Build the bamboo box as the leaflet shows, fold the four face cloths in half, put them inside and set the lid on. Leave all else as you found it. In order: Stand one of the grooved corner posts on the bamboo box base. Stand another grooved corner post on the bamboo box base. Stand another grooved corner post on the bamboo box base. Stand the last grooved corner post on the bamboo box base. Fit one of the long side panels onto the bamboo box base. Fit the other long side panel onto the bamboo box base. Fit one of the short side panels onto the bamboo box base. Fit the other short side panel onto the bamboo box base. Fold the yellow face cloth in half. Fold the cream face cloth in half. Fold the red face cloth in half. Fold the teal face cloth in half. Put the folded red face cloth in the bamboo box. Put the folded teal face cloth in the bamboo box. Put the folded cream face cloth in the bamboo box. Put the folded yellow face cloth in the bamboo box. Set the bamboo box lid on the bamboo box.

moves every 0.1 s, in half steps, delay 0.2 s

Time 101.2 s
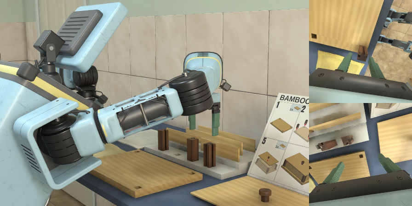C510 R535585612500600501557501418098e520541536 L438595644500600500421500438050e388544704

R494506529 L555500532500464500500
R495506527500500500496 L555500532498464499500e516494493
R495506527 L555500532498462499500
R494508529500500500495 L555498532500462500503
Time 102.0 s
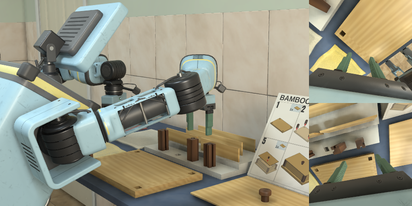C510 R533588624500600500557501418081e517543549 L461593658500600499464499407053e396542701

R496506528 L555500532500464500500e530494486
R495506530500500500495 L555500532501464498500e528492485
R494508529 L555498532501464498500e534498483
R494508529500500500496 L555500532500464500500e538500481
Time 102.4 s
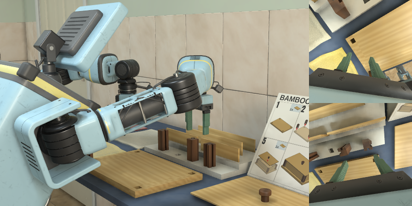C510 R532589631500600501557501418072e515544555 L473593665500600500492500400053e402542699

R495506527 L555500532500464500500
R495506527500500500496 L555500532501464498500
R494506529 L555500532501464498500
R494506529500498500495 L555500532500464500503
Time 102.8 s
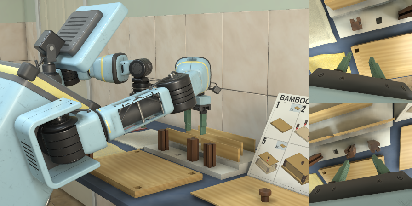C510 R531591637500600501557501418064e512545562 L485593672500600500519500402053e410542694

R495508527 L555500532500464500500
R496510526500500500497 L552500530501466498500
R497512520 L544502525501470498500e535500470
R498514511 L532508517501478498500
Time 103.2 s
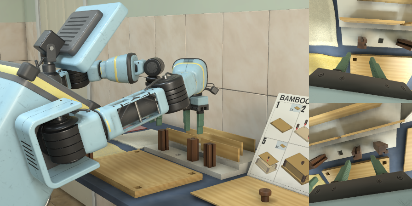C510 R530592643500600500557501418056e507547569 L498593679499600500545500411056e420544688

R500512504 L520512510501488498500
R501508503 L508516505500496500500
hold
hold
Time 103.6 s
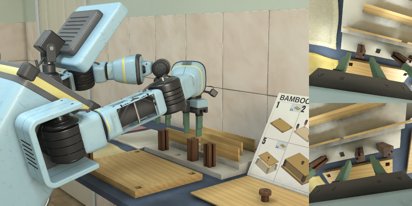C510 R529595645500600500557501418056e505549573 L504595682500600500557500418056e426545683

L500500500
hold
L500502500
R500508500 L500508500
R500516500500500500496 L500516500500500500497
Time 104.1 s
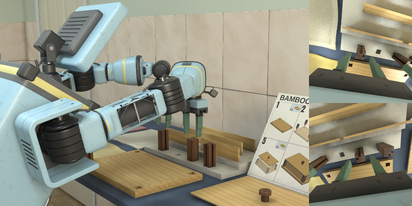C510 R529595646500600500557500418056e505549573 L504596683500600500557500418056e426546683

R500532500 L500532500
R501544503 L500546500
R501550503 L500554500
R500548500 L500550500500500500497
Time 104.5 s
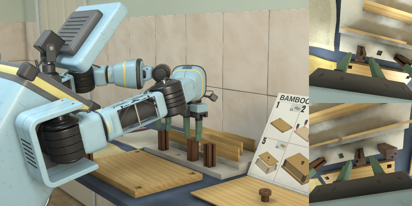C510 R529600646500600500557500418052e506551572 L504601682500600500557500418053e426547684

R500534500 L500538500
R500522500500500500497 L500522500
R500510500 L500510500
hold
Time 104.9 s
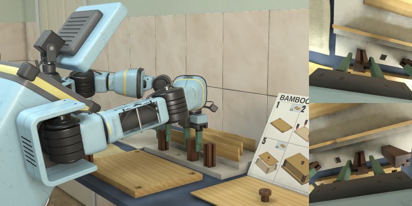C510 R530609646500600500557500418051e507556572 L504611682500600500557500418050e426553686

L500500500
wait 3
R500500500500500500460 L500500500500500500460
R500500500500500500460 L500500500500500500460
R500500500500500500460 L500500500500500500460
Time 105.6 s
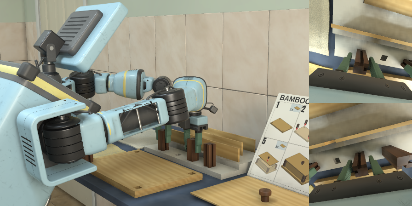C510 R530610646500600500557500418049e508556572 L504612682500600500557500418050e426554686

hold
hold
L500500500500500500466
hold
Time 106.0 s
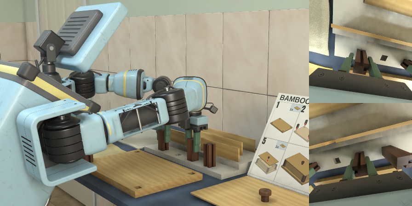C510 R530610646500600500557500418029e508556572 L504612682500600500557500418034e426554686

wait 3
R500494500 L500492500e500490500
R500486500 L500480500e498484496
R500472500 L500462500e499476494
R498464496 L497454498500502500500
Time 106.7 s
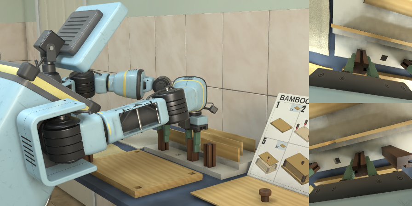C510 R530610646500600500557500418029e508556572 L504611682500600500557500418030e426553686

R490456486 L490456496500514500500
R480464471 L483478494500526500500
R473476457e530470441 L483488494500532500500
R465492446 L483496494500534500500
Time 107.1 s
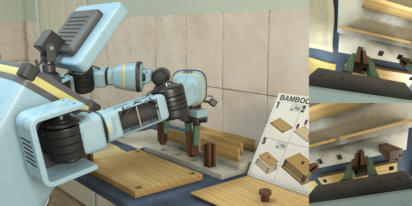C510 R528602644500600500557500418029e508552570 L503603682500600500554500416030e425548685

R461498441 L481500493500536500500
R460500442 L479500492500536500500
R460500442 L479500492500536500500
R460500442 L479500492500536500500
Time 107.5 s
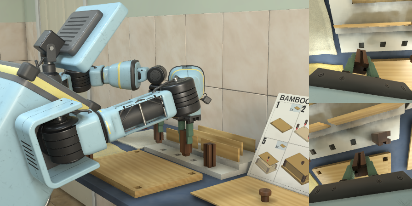C510 R521599634500600500557500418029e515547557 L499601681500600500530500405030e421548689

R462500444 L479500492502536501500e485492509
R462500444 L479500492502536501500
R463498442 L479500492500536500500
R462500444 L479500492499536502500
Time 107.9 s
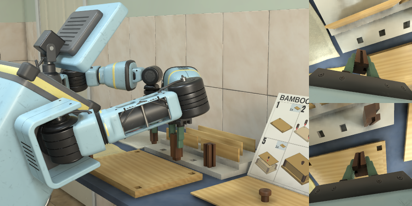C510 R513599621500600500557500418029e519546544 L494601679500600500503500400030e418547691

R462500444e505490454 L481500493500536500500
R462500444e502486454 L481500493500534500500
R462498444 L479500492500536500500
R462498444 L479500492500536500500
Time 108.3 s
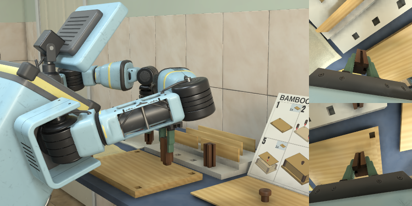C510 R504599608500600500557500418029e521544533 L490601677500600500475500403030e414548694

R462500444 L479500492500536500500
R462500444 L479500492500536500500e483496508
R462500444 L481500493500534500500
R460498442 L481500493500534500500
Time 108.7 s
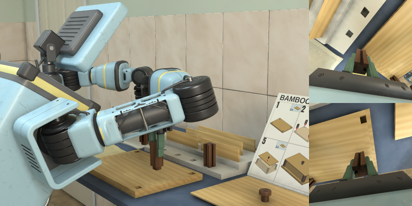C510 R496599596500600500557500418029e522543523 L485601675500600500450500414030e410548696

R463498442e495494459 L481500493500536500500
R464500445e494492461 L481502493500536500500
R469508455500500500500 L485506493500528500500
R480512468 L489512495499520502500
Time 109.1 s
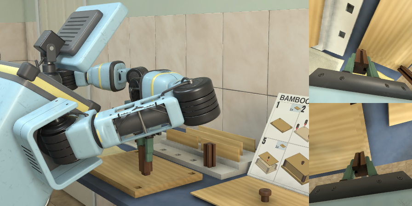C510 R487599583500600500557500418029e521543514 L481601674501600500429500430030e407548698

R491514485 L494516499
R496514495 L497516501500502500500
L500510500
R500502500
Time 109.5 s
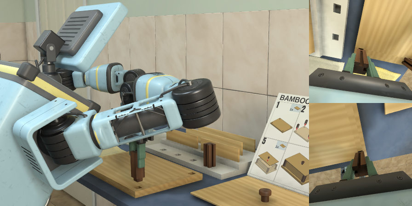C510 R482601576500600501557500418029e521543509 L478604673500600499418499442030e405550699

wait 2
L500500500
R500502500 L500502500
R498504499 L497504501
R498506499 L497506501
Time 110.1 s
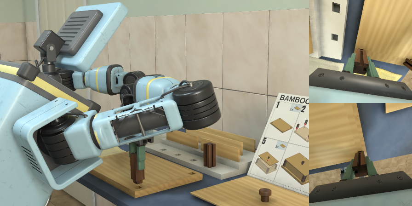C510 R482603576500600500557500418029e521544509 L478605673500600499418500442030e405551699

R497508501 L497508501500502500500
R499512502 L498510499
R500512500 L500510500
R500510500 L500510500
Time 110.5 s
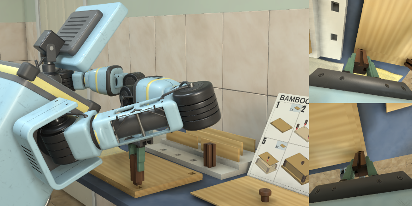C510 R482604576500600500557500418029e521545509 L478606673500600499418500443030e405551700

R500510500 L500508500
R500508500 L500506500
R500504500 L500504500
R500502500 L500502500
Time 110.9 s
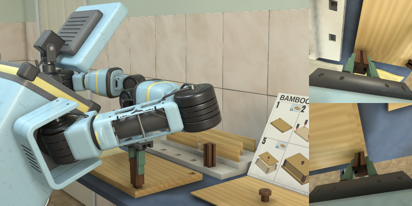C510 R482607576500600500557500418029e522546510 L478608673500600499418500443030e405553700

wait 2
L500500500
hold
R500502500 L500502500
R500506500 L500506500
R500510500 L500510500
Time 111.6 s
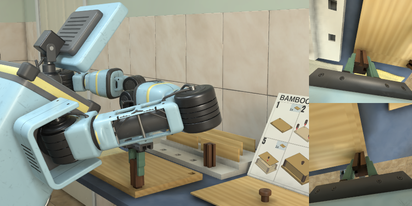C510 R482607576500600500557500418029e522547510 L478609673500600499418500443030e405553700

R500512500 L500512500
R498512499 L500512500
R498508499
hold
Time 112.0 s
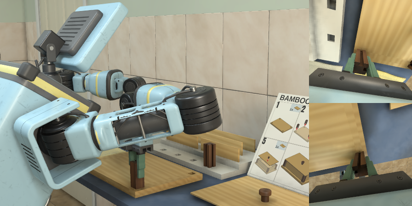C510 R482609576500600500557500418029e522548510 L478611673500600499418500443030e405554700

L499510502500500500500
Le497498501
hold
hold
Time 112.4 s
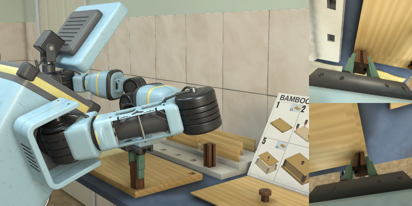C510 R482609576500600501557501418029e522548510 L478611673500600500418500443030e405554700

R500504500 L500504500
R500498500 L500498500
L499496502
hold
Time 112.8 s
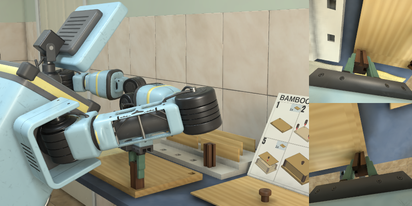C510 R482609576500600500557501418029e522548510 L478611673500600500418500443030e405553700

hold
hold
R500498500 L500502500
R500496500 L500504500
L500504500
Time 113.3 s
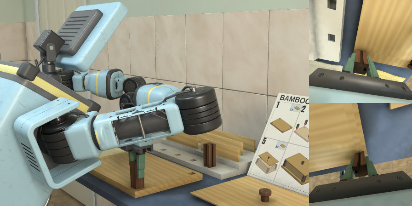C510 R482609576500600500557500418029e522548510 L478610673500600500418500443030e405553700

hold
hold
R500504500
R500508500
hold
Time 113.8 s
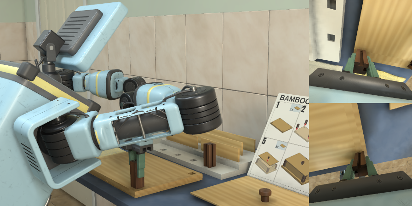C510 R482609576500600500557500418029e522547510 L478611673500600500418500443030e405553700

hold
R500504500500500500520 L500502500500500500520
Re497492501
hold
hold
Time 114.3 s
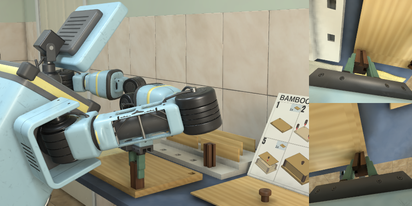C510 R482609576500600500557500418029e522548510 L478611673500600500418500443035e405553700

hold
hold
hold
hold
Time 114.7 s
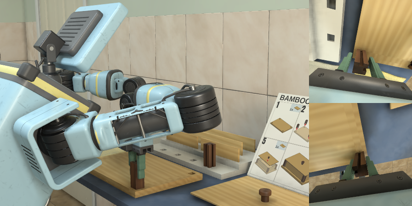C510 R482609576500600500557500418039e522547510 L478611673500600500418500443050e405553700

hold
hold
R500492500 L500498500
R500482500
R500466500 L500494500
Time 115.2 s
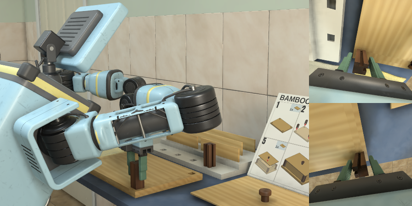C510 R482610576500600500557500418049e522547510 L478611673500600500418500443050e405553700

R500452500 L500492500
R504434505 L500488500
R511428512 L500486500
R533452527e494478510 L500484500
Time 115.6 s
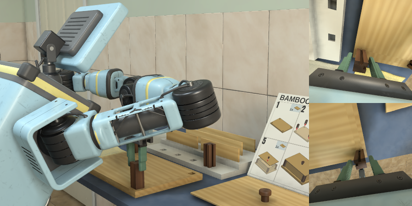C510 R482601576500600500557500418049e521544509 L478609673500600500418500443050e405553700

R554480545e501496524 L500484500
R567496556e505506534 L500486500
R567502558e505506538 L500486500
R566502557e505506538 L500484500
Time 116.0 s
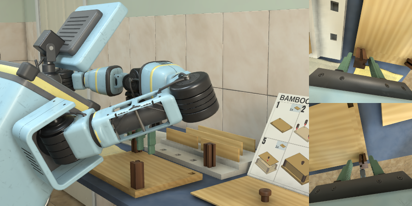C510 R491592583500600500557500418049e520540511 L478606673500600500418500443050e405551700

R566502557e504504540 L500484500
R567502558 L500484500
R566500557 L500484500
R567500556 L500484500
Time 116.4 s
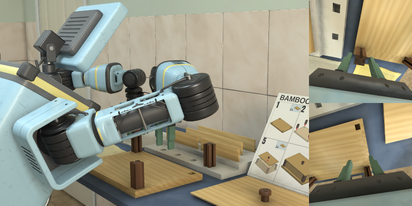C510 R505592596499600500557501418049e521541519 L478603673500600500418500443050e405550700

R567500556 L500486500
R567502558 L500486500
R566502557e492502559 L500486500
R566500557 L500484500e500484496
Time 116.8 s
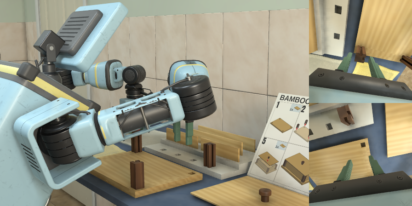C510 R520592608499600500557501418049e521543530 L478599673500600500418500443050e405548699

R566500557 L500484500
R566504557 L500484500
R562512555 L500486500
R539540536 L500486500
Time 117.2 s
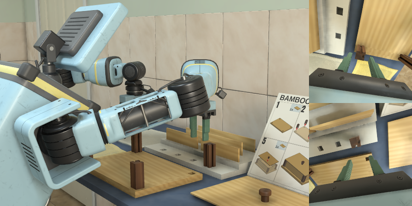C510 R535592621499600500557501418049e519545544 L478596673500600500418500443050e405546699

R518568516 L500484500
R507570504 L501486498
R502556501500500500500 L500490500
R500538500 L499494502
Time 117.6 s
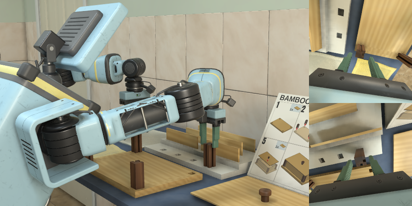C510 R542602627500600500557500418049e517551555 L478592673500600500418500443050e405545698

R499522502
R500510500 L500498500
hold
hold
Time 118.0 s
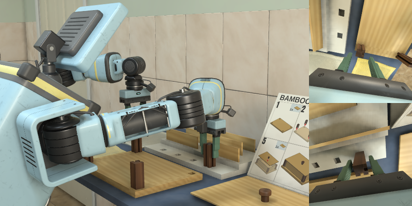C510 R542610627500600500557500418049e518555554 L478591673500600500418500443050e405544698

hold
R500500500500500500460
R500500500500500500460
R500500500500500500460
R500500500500500500464
hold
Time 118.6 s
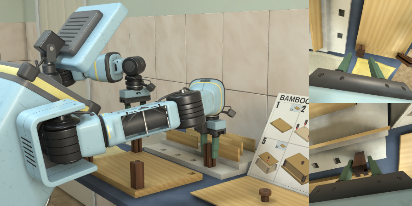C510 R542610627500600500557500418036e518555554 L478591673500600500418500443050e405544698

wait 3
R500492500
R500482500
R498464499
R497452498500502500500
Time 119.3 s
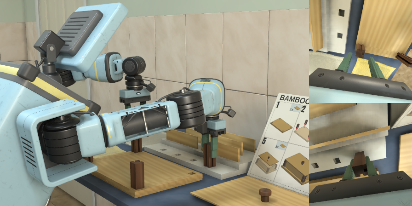C510 R543609627500600500557500418029e518555554 L478591673500600500418500443050e405544698

R494458494500514500500
R491474488498526499500
R491488485498532499500e503484483
R489496484500534500500e505484477
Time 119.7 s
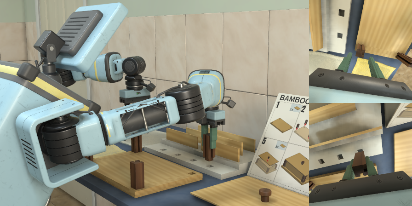C510 R542601627500600500554500416029e517551554 L478591673500600500418500443050e405544698

R484500483500536500500
R484500483500536500500
R487498483500536500500
R487500483500536500500
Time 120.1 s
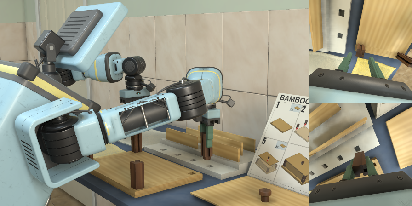C510 R539599623500600500530500405029e518548549 L478591673500600500418500443050e405544698

R486500482500536500500
R484500483500536500500
R486498484500536500500
R486500484500536500500
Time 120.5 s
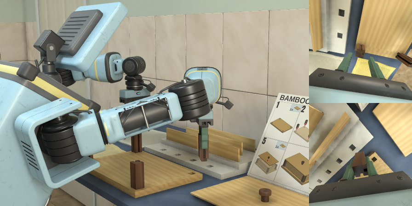C510 R536599619500600500503500400029e520547544 L478591673500600500418500443050e405544698

R487500483500536500500
R487500483500536500500
R487500483500536500500
R486500482500536500500e501490479
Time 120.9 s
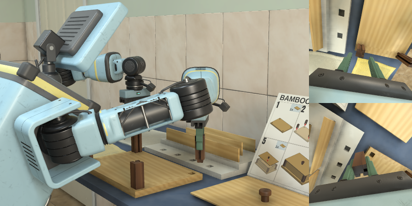C510 R533599616500600500476500403029e520546540 L478591673500600500418500443050e405544698

R486498482500536500500e500486481
R487498483500536500500
R486500484500536500500
R487500483500536500500
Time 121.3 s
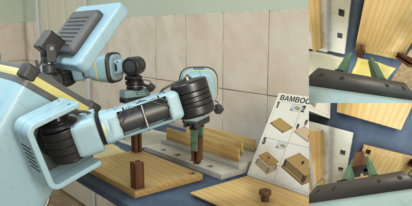C510 R530599612500600500450500413029e521544535 L478591673500600500418500443050e405544698

R487500483500536500500
R486502484500536500500
R489508488500528500500
R492512490500518500500
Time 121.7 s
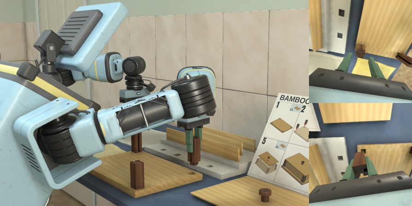C510 R527599608500600500428500430029e521543531 L478591673500600500418500443050e405544698

R496516495500510500500
R499518497
hold
hold
